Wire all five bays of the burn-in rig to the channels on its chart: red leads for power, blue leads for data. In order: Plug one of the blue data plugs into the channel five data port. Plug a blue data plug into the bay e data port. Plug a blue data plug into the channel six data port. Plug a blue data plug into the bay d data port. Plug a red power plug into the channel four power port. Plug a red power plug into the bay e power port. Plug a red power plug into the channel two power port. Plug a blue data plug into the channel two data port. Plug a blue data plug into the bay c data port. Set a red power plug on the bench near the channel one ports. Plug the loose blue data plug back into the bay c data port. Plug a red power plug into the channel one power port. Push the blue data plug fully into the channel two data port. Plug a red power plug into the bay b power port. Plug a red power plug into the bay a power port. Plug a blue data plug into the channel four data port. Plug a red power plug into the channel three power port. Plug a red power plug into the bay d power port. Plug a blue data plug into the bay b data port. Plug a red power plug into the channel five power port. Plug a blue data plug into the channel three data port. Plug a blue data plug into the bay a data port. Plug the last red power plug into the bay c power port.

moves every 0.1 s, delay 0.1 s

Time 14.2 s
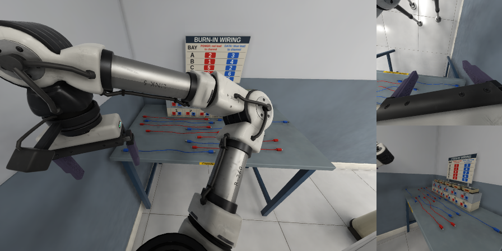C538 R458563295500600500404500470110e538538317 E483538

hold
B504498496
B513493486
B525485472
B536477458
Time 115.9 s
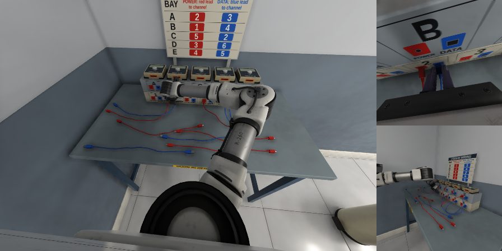C550 R485626412506577563600499491014e553559326 E505550

R500501503
R500501501
hold
hold
R500500500
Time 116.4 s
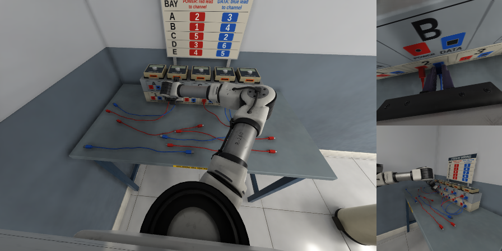C550 R485626411506577564600499491014e554559325 E505550

hold
hold
hold
R500500500500500500514
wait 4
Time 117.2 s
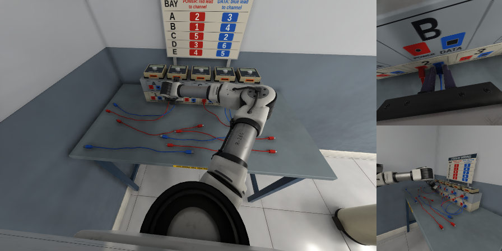C550 R485626411506577564600500491026e554559325 E505550

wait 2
R498493497500498500500
R495484493500496500500
R489477493500492500500
R482476495500487500500
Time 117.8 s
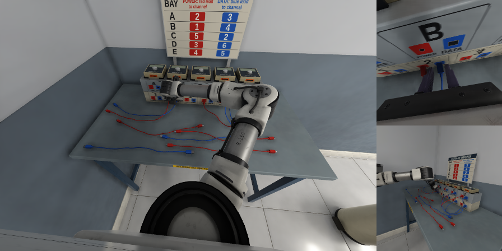C550 R484623410504577564600500494028e555557324 E505550

R469481498500484500500
R456486499500483500500
R446491500500484500500
R443495500500486500500
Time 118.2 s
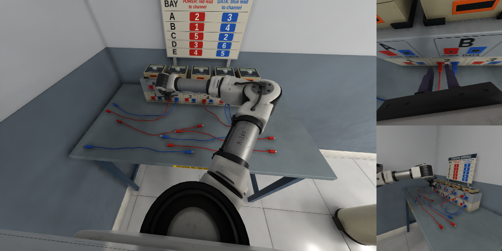C550 R471614409491577563599499515028e552554325 E505550

R443498501500488500500e467503518
R444499501500489500500e465502517
R444500500500490501500e463504516
R443501499500491501500
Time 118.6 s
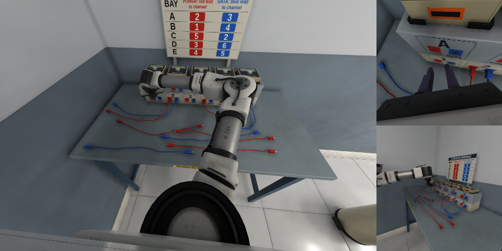C550 R448613409480577560594499533028e539555332 E505550

R443502500500491500500
R443502500500490500500
R444502500501489500500
R444503500501489501500
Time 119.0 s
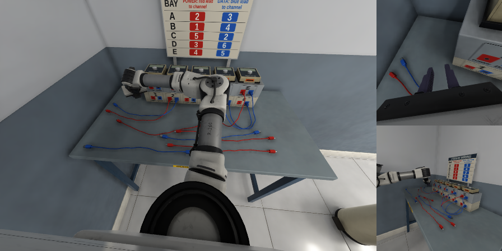C550 R424614409471577557589500545028e522558338 E505550

R444505500500489501500
R444507500500487500500
R449511501501485500500
R457516501501483500500
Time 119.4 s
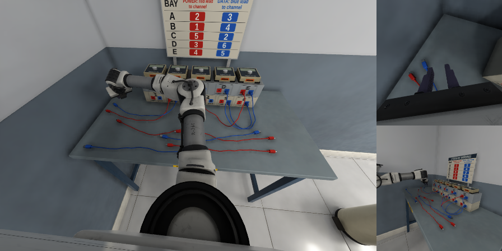C550 R401616409462577551580500560028e504564340 E505550

R469520501500484501500
R480521500500486501500
R490517500500491500500
R495512500500495500500
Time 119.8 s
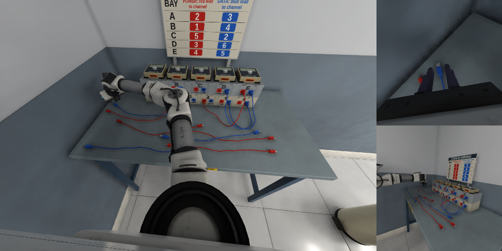C550 R386623409451577541565500576028e493572340 E505550

R498507500
hold
hold
hold
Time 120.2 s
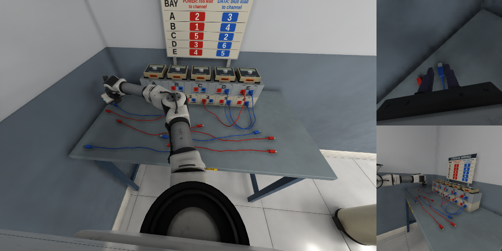C550 R385627409449577539561500579028e492575340 E505550

R501506500
R502511499501501500500
R502513499
R501511500500501500500
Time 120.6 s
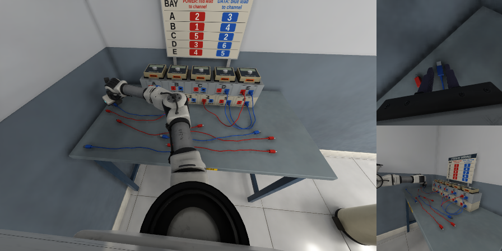C550 R386630409450577540562500579028e492576340 E505550

R500508500
R499505500
hold
R500501500500500500472
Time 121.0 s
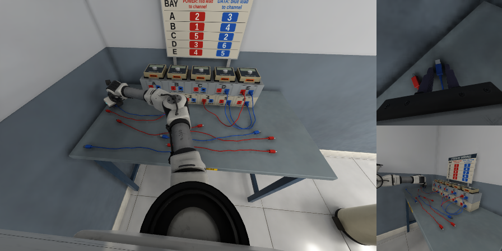C550 R386632409450577540562500578028e492577340 E505550

hold
hold
hold
hold
hold
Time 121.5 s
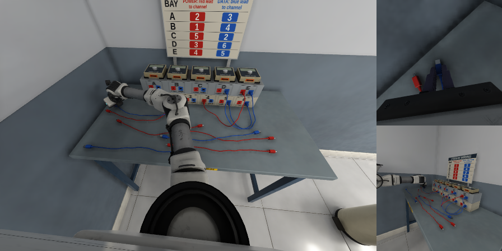C550 R386632409450577540562500578014e492577340 E505550

hold
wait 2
R504493499500501500500
R511484498500502500500
R522478496500504500500
